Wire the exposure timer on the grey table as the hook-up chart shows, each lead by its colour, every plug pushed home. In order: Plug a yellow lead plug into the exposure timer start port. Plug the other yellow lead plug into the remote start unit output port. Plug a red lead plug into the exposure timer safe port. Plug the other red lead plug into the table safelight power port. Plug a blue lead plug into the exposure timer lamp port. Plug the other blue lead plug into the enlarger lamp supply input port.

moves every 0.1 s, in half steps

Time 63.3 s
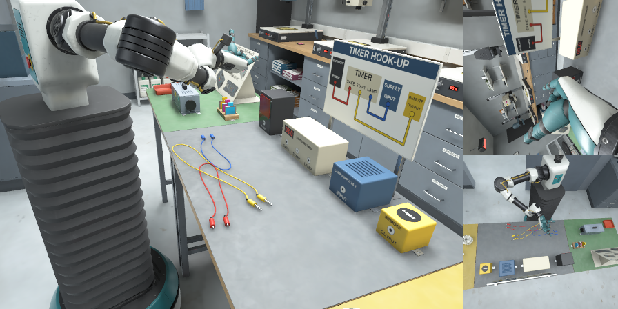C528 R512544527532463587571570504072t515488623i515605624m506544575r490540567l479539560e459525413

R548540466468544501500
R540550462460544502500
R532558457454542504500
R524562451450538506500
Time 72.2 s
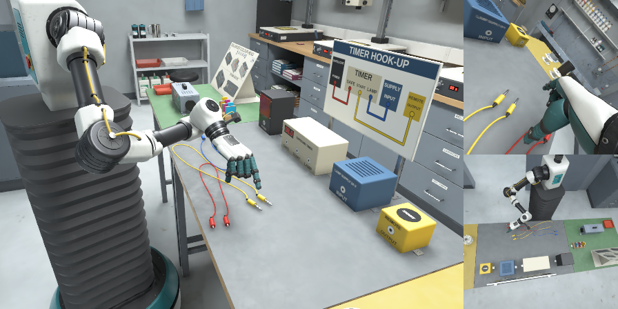C528 R509621442513596476568474431072t515488623i515605624m506544575r490540567l479539560e428580414

R500508508515516487500
R500506506511514488500
R502502506508512490500
R500502506506510492500
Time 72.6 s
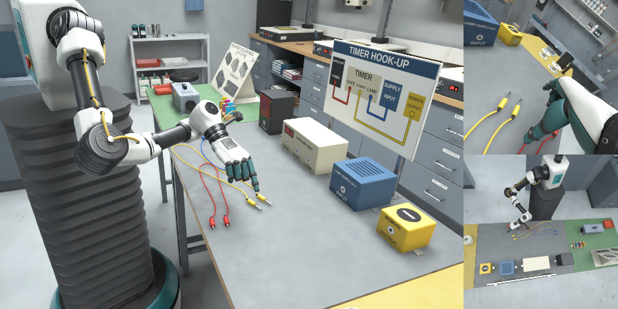C528 R509622443519597482558475423072t515488623i515605624m506544575r490540567l479539560e427583416

R500500506504506494500
hold
hold
R500498502500500500500
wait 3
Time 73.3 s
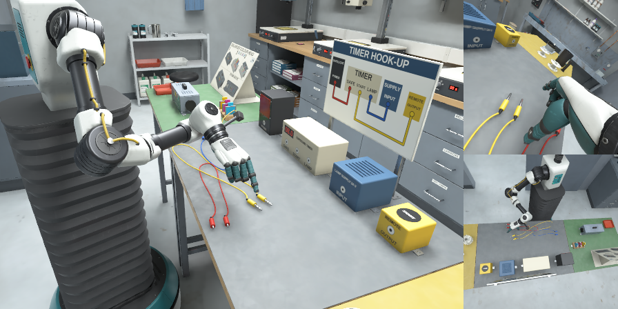C528 R510623443521597484555475421072t515488623i515605624m506544575r490540567l479539560e426584417

R500502504508508496500t500511501i500484501
R500506506514516493500i500484500
R500510506520524491500t500513501i500486496
R500512508523526489500t500510496i501487482
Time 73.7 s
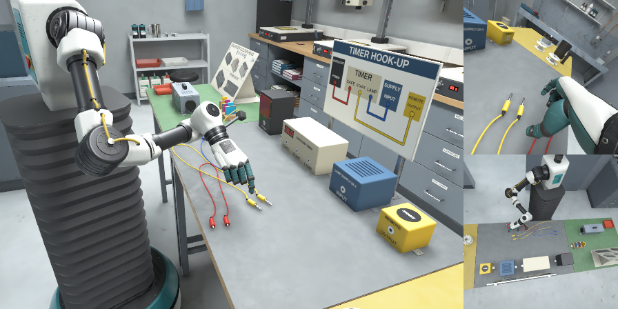C528 R510625444524597491545481412049t515501624i515587622m506544575r490540567l479539560e426584417

R500512508523526485500t500511490i501489484
R500514508523526483500t501512483i501491489
R500514508521528483500t501510486i500497498
R500514508521528481500t501511492i501495500
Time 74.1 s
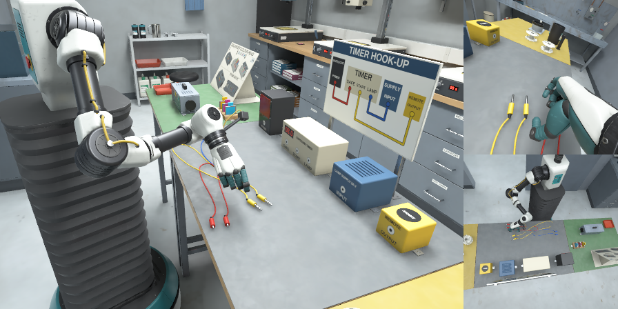C528 R510628446534594501526491404028t516516608i516575608m506544575r490540567l479539560e425586418

R500514508519528481500t499502500i500497499m500500499r500500499
R500514508519526479500t500509498i502488496m500500497r500500498l500500498
R500516510517526479500t500503499i500498500m500500499r500501500l501500500
R500516508515526477500t501502498m500500501l500500501
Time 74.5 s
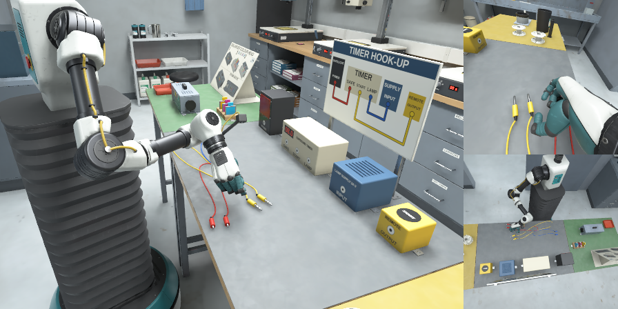C528 R511631447548588505507502400017t516523606i517568607m506543573r490540566l479539559e422590422

R500514508513526477500t500502499i500499500m500500501r500501500l501500500
R500514506513524477500t501500500i500502500m500500501r501500500l500500501
R502510506509520482500t500500501r500499500
R502508504507514488500t500499500
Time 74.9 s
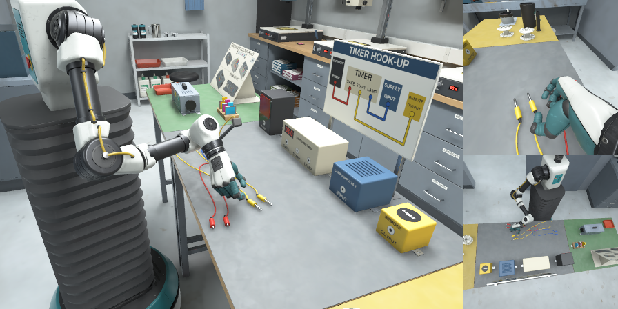C528 R511634448560580503492509401019t517523607i517571607m506543574r490540566l479539560e418595427

hold
hold
Rr500501500l500500499
hold
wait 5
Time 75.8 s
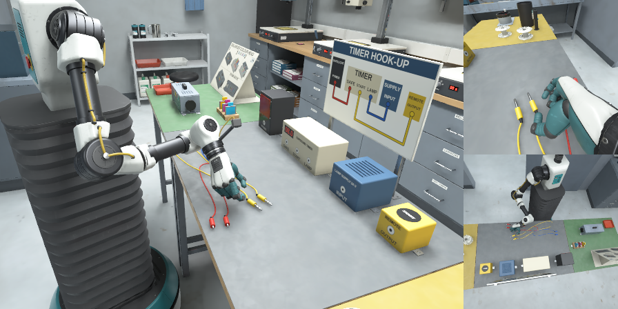C528 R512634448561579503491510401019t517523606i517571607m506543574r490540566l478539559e418596428

R510504498496508510500
R520510495493514520500
R526516495491516528500
R524520497491516530500
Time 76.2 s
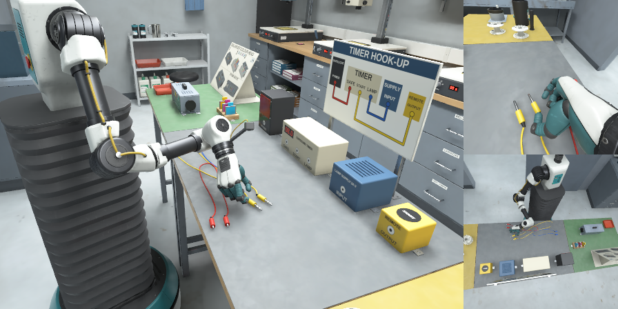C528 R515637446550586494482504402019t517523606i517571607m506543574r490540566l478539559e424598435

R520524499493512522500
R514526499
R504524498
R500520500500500500500
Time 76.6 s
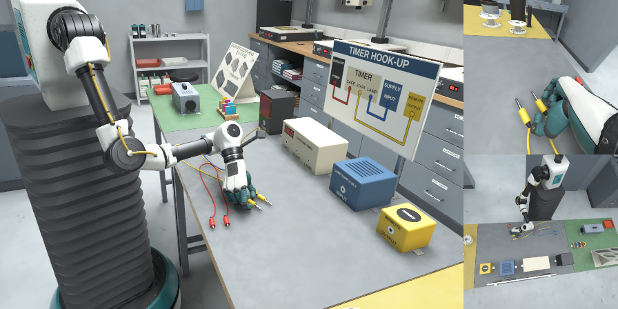C528 R517643446543590490478500403019t517523606i517571607m506543574r490540566l478539559e429600443

hold
R500502502
hold
Rt500499501
hold
Rt500504501i500496501
R500498500
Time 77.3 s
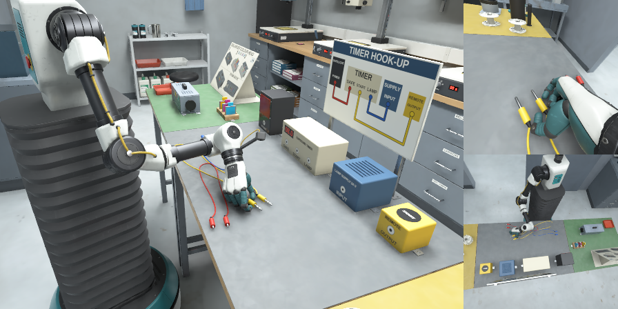C528 R517643446543590491478501403018t517524606i517570607m506543574r490540566l478539559e429601443

Ri500495500
R498500500t500503500i500495500
R498500500i500495500
Rt500497500i501495500
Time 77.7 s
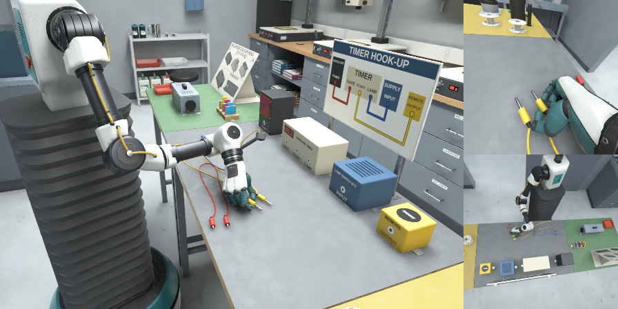C528 R517643445543590491478501403011t518528606i518564608m506543574r490540566l478539559e429601443

Ri500495500
Ri500495500
Ri500495500
Ri500495500
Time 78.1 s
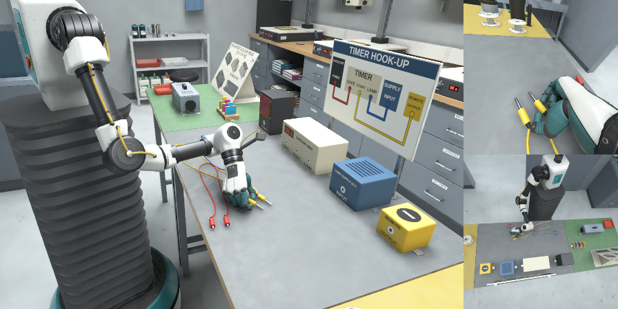C528 R517643445543590490478501403011t518525606i518559608m506543574r490540566l478539559e429601443

Ri500495500
Ri500495500
Ri500495500
Rt500508498i501494496m500500499r500500499
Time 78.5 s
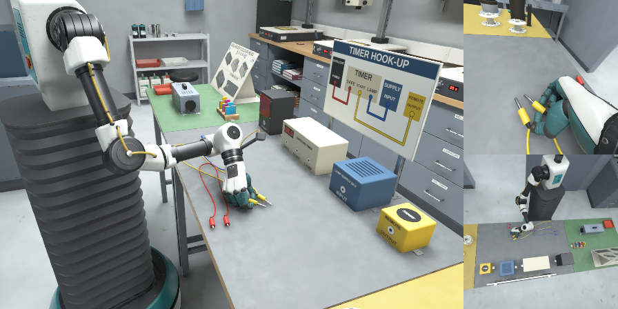C528 R517643445543590490478501403009t518524606i519554608m506543574r490540566l478539559e429601443

Rt501517494i503488491m500500497r500500497l501500497
Rt502523490i504484486m500500497
Rt501514494i503487491m500500497r500500497
Rt501507496i503489492m500500497r500500497l501501498
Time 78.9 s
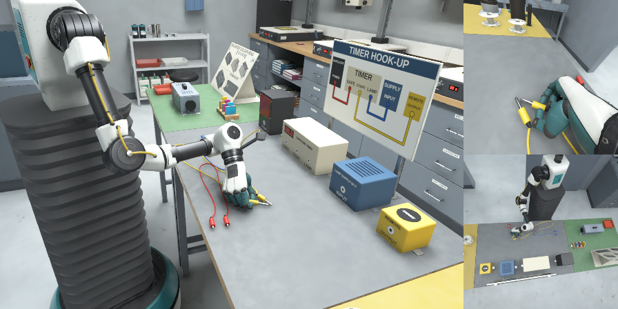C528 R517644445543590491478501403002t518532606i519555608m506543571r490540563l479539557e429601443

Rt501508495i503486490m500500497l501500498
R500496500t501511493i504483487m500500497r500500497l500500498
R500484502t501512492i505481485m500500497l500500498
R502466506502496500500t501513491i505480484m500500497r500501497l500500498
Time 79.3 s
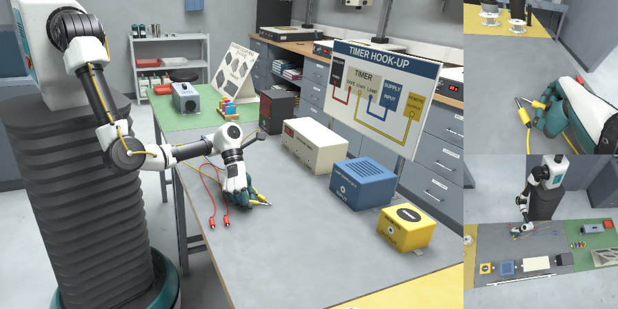C528 R517643445543590491478501403001t518533606i519555608m506543567r490540560l479540554e429600443

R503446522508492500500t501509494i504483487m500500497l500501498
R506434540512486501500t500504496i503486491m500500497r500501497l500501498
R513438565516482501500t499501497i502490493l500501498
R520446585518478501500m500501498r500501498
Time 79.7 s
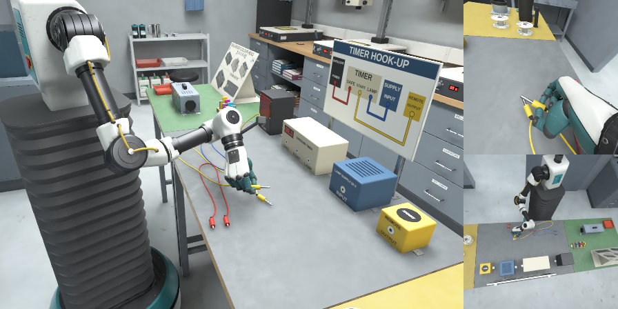C528 R519632452543590501486508401002t519533606i519555608m506544563r490541557l478541551e431598441

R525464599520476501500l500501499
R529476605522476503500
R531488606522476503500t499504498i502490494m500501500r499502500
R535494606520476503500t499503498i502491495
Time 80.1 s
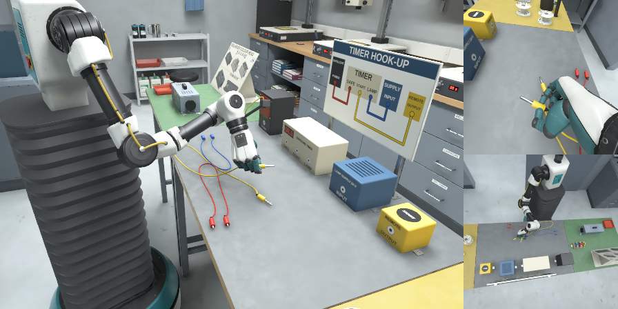C528 R524627473540589520501522402003t519532606i519555607m506545562r490542556l478542550e436601453

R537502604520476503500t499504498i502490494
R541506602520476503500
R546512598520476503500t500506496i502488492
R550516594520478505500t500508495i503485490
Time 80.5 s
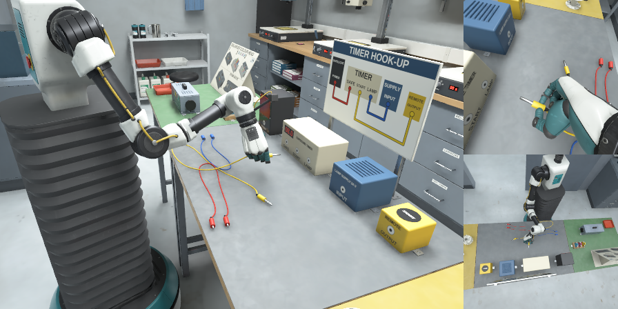C528 R532629494533586538516534408003t518533606i519555608m506545562r490544556l478542550e441601469

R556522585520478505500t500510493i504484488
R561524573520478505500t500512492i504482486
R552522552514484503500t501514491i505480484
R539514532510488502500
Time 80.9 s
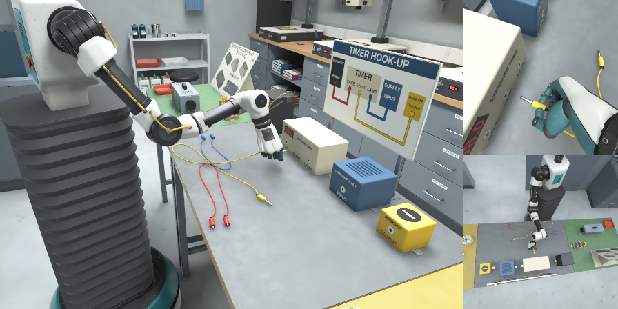C528 R544634509523582552527546416002t519533606i519555608m506545562r490544556l478542550e449596480

R517506515
Rt500513491
Rt500511492i505481486
R498498498t499507494i504485489m500500499r500500499
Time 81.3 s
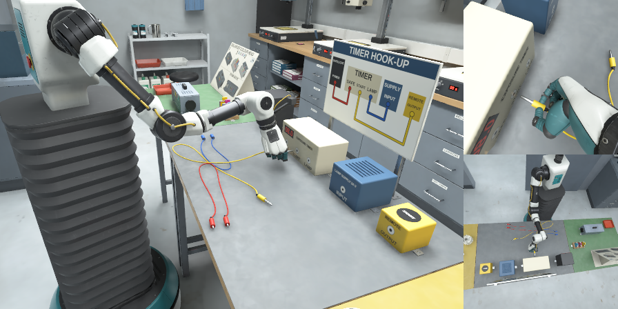C528 R546635511521581555529548417002t519533606i519555608m506545562r490544556l478542550e451594481

Rt498502497i502489493l500501499
Rt498501497
Rl501500500
Ri498491494m500500501l501499501
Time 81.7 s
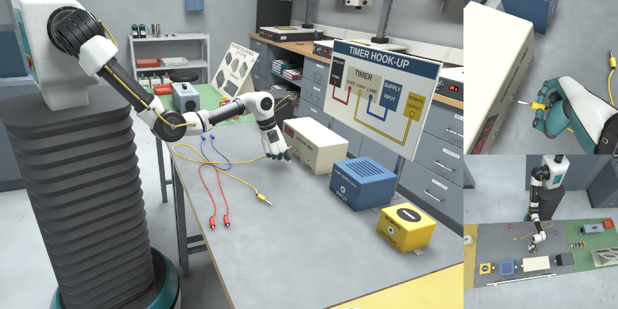C528 R546635511521581555529548417003t517531606i523554607m506545561r490543555l478543550e451594481

R498494500500500504500
R502496500495502514500
R506494500491502524500
R508494502489504530500t501504497i502491494
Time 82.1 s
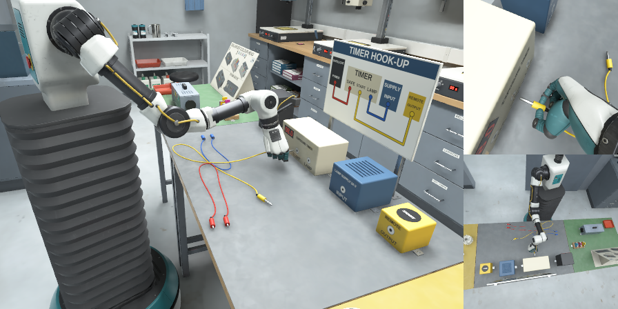C528 R547635511515584552524548416004t517531606i519554607m506545562r490543555l478542550e455590484

R508494504491502528500t501503498
R506496504493502520500t500505497i502489493
R504496502
R500496500498500504500t499503497i501491494
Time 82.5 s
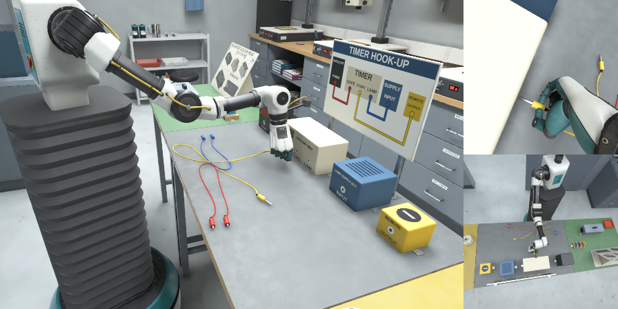C528 R548635512504588548516547413003t518532606i521555608m506545562r490543555l478542550e463581491

R498494500
Rt500502497
hold
hold
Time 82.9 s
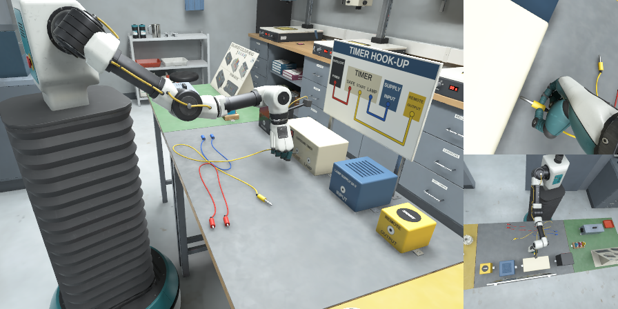C528 R548635511503588548516547413003t518532606i519554608m506545562r490543555l478542550e463581492

hold
hold
R494494498
hold
hold
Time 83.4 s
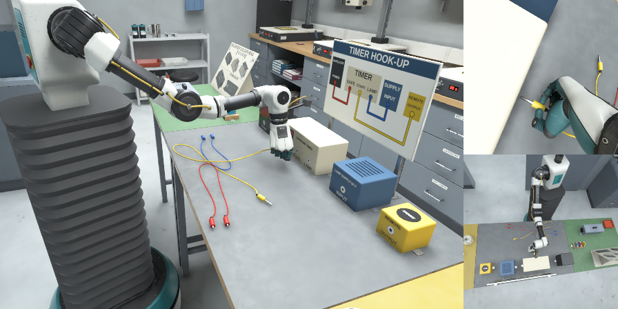C528 R548635511503588548516547413003t518531606i519554607m506545562r490543555l478542550e463581491

hold
R502498500505490488500
R506496502507480480500
R506498500507480480500
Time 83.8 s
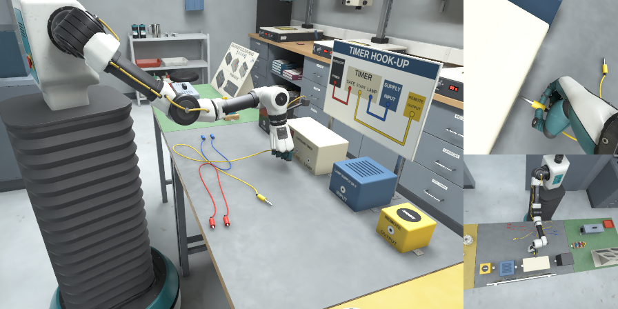C528 R549635511505587550525547415003t518531606i519554607m506545562r490543555l478542550e461584488

R510494504505488486500
R510496504
R508494506
R504496504
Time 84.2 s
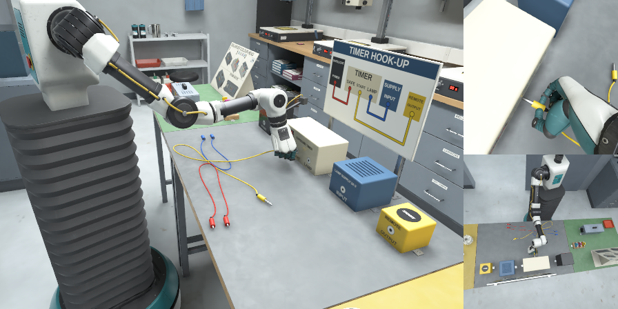C528 R551635512508585552532547418003t518531606i519554607m506545562r490543555l478542550e460585488

hold
hold
hold
R502494504
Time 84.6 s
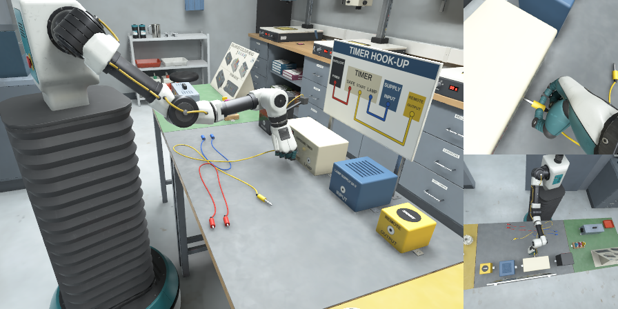C528 R552635512508585552532547418003t519531606i519554607m506545562r490543555l478542550e460585488

R510492508
R518492511
R522492511t499504497i502490493
R522492511t500506497i503488492
